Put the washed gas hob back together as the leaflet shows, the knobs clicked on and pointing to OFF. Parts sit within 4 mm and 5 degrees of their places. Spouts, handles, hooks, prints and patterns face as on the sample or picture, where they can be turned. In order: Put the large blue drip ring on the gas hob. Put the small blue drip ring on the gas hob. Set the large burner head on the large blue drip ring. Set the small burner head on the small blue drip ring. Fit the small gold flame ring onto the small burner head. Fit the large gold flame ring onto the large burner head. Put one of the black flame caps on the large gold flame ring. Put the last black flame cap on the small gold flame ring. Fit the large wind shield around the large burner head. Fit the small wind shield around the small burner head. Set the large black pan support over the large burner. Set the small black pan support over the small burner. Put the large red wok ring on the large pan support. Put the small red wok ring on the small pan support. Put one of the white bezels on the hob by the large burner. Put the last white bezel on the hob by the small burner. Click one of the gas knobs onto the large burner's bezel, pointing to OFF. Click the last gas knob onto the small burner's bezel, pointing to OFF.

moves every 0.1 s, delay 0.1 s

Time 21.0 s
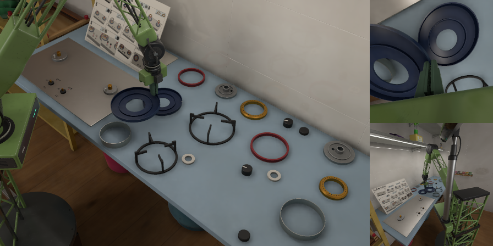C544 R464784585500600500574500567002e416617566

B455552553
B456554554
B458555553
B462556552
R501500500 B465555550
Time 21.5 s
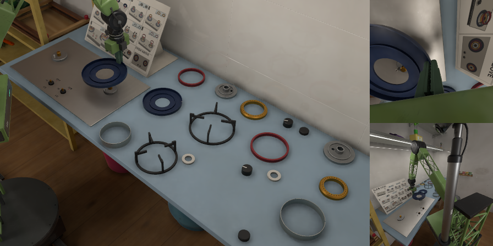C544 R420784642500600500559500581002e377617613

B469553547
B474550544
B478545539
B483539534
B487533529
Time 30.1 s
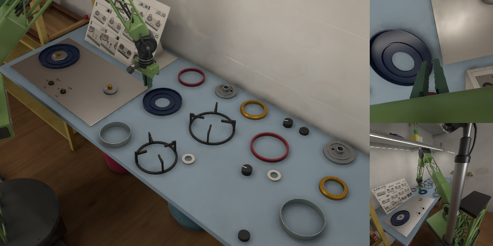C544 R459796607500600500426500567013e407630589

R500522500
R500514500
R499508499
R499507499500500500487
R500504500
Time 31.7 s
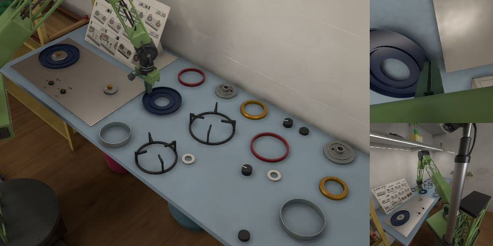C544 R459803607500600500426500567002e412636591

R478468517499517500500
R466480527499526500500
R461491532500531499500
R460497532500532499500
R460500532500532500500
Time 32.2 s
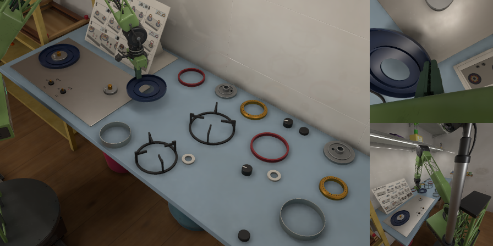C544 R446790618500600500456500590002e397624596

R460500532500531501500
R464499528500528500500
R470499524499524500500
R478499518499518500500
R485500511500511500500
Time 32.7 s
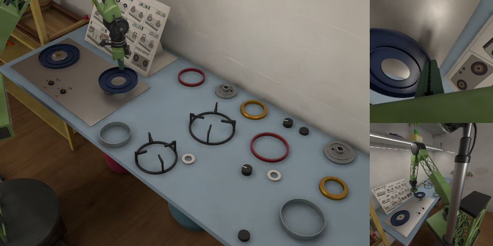C544 R426790634500600500510500600002e386621609

R493500505500506500500
hold
hold
hold
hold
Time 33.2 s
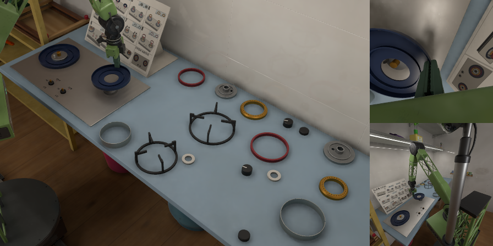C544 R422790637501600500521500598002e384620612

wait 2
R497502494499500501500
R495507488498500502500
R495519488
R496528492
R498526496498500500500
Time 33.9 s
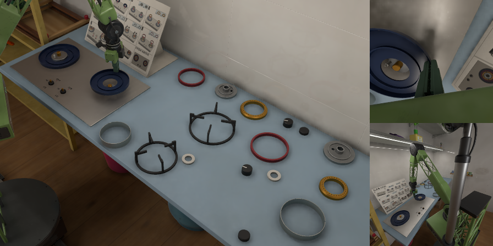C544 R420796633499600499521501598002e387623612

R499517498
R499512500
R500509500
R500505500
hold
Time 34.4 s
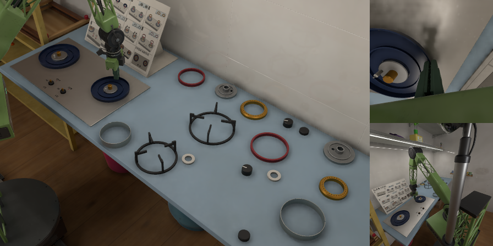C544 R420805632499600498521502598002e393630616

hold
R500499500
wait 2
R500500500
R500500500500500500510
R500500500500500500504
R500498500
R500492500
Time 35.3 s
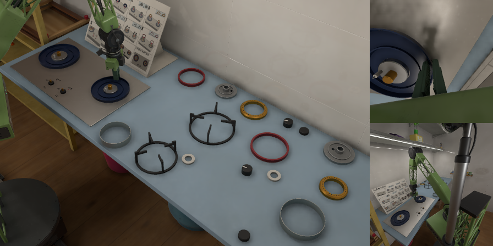C544 R420804632499600498521502598012e393630616

R499484500
R500474500
R504471499500499500532
R513477496
R523487493500499500500
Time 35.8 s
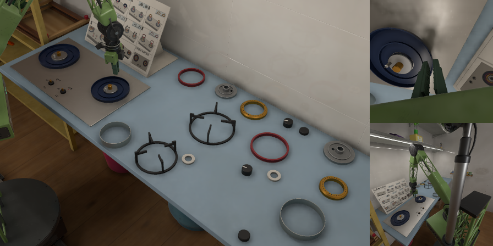C544 R420794632499600498520502598010e387623612

R529494491500499501500
R533498491501498500500
R540500489501497500500
R546501487500497500500
R549501486500498500500
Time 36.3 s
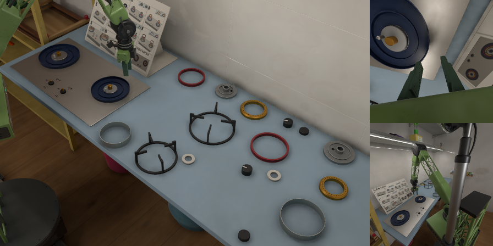C544 R437791628499600499517501599042e393623604

R550501486500498499500
R550500486500497499500
R550500486500497500500
R550500486500497500500
R550501486500497499500
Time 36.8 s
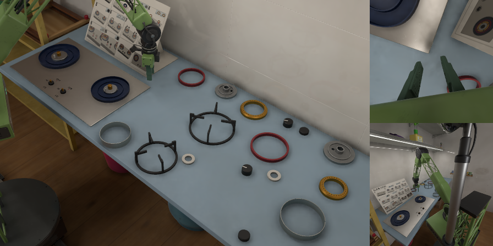C544 R464791620499600499512501599042e405631596

R550501486500497499500
R550501486
R551501486501498499500
R550501486501497499500
R550500486500497499500
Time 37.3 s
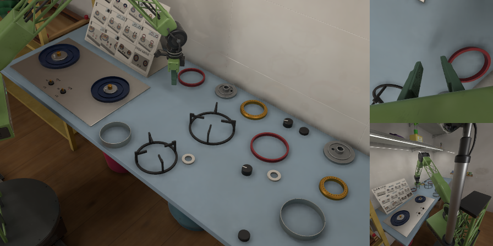C544 R491791612499600499507501600042e418642589

R550501487500497500500
R550501486500497500500
R549501486500497499500
R545500487500498499500
R538500489501498499500
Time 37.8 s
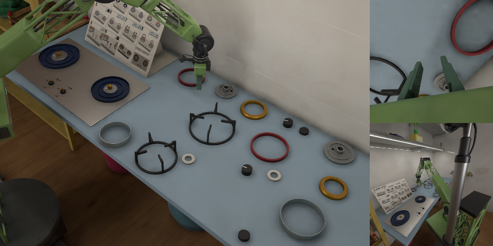C544 R519791604499600499501501600042e431657583

R528501493
R518500495500499499500
hold
hold
R500500501500500500500
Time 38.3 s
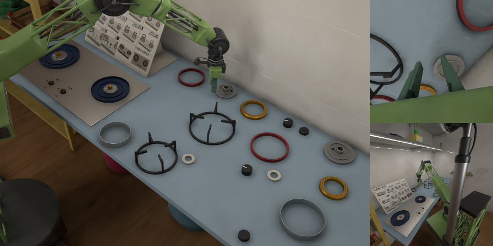C544 R532791600499600500499500600042e437666580

hold
hold
B501499500
B502496501
B504490501
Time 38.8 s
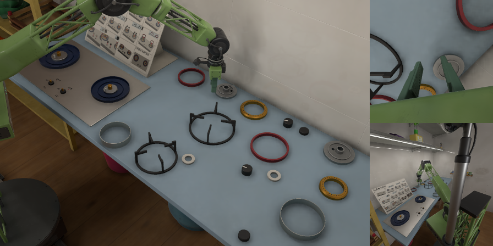C544 R532791601499600500499500600042e437666580

B508484502
B511478502
R500501500 B512472503
B515467504
B518463505
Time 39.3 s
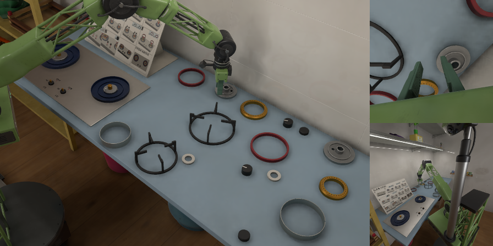C544 R539791595499600500498500600042e445666574

B519458505
B521453506
B523449506
B524445507
B525442507
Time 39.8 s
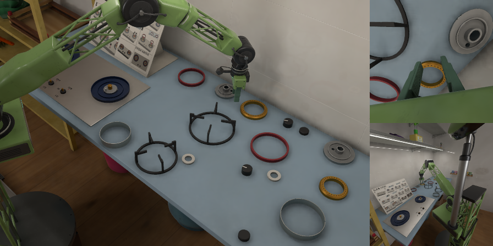C544 R558791583499600500496500600042e463666560

B527439507
B527436507
B527434508
B527434508
B527433508
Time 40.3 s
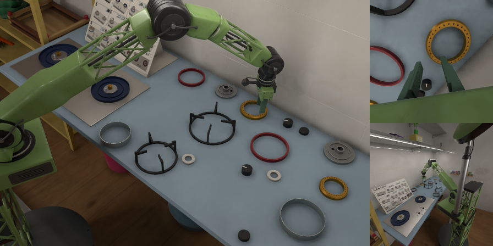C544 R583791565499600500494500600042e489666540

B527433508
B526433508
B525434507
B525435507
B523437507
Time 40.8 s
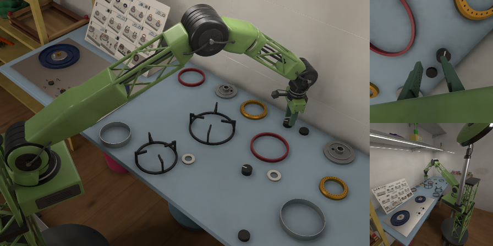C544 R610791547499600500491500600042e517666518

B521439507
B521443507
B520446507
B517450506
B515455505
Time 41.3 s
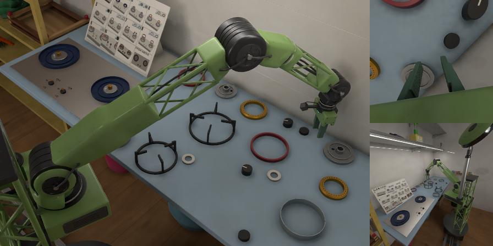C544 R634792530499600500488500599042e542666499

B513460504
B512464504
B510470504
B508476503
B506482502
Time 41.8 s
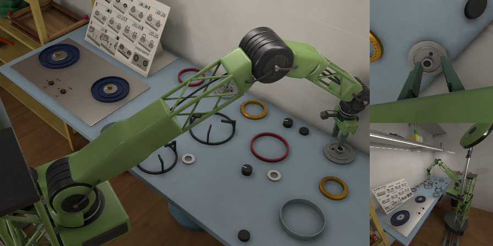C544 R649792519499600500486500599042e557666487

B504487501
B502493501
hold
hold
hold
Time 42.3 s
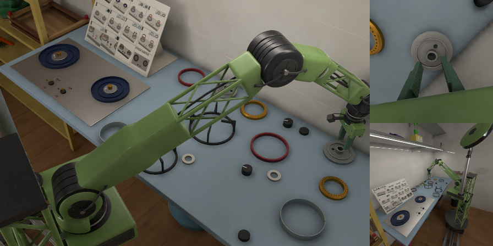C544 R653791516499600500486500599042e562666483

hold
R499502501
R498504501500499499500
R499504501
hold
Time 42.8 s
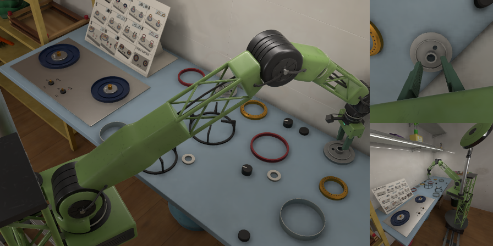C544 R653792517500600500485500599042e562666484

hold
hold
R500499499
R501500499
R501500499
hold
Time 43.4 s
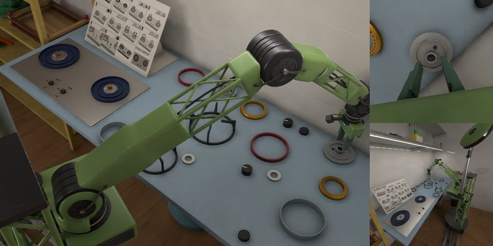C544 R653792517500600500485500599042e562666484

hold
R500506500
R500513500
R500516500500500501500
R499515500
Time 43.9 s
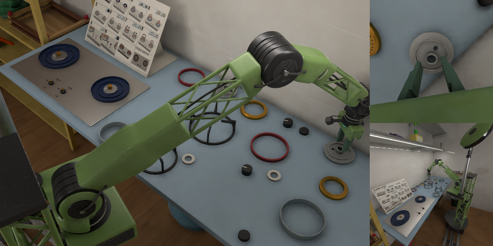C544 R653795516500600500485500599042e563668484

R499513500
R499510500500500500460
R500505500500500500460
R501501500500500500460
R501500500500500500466
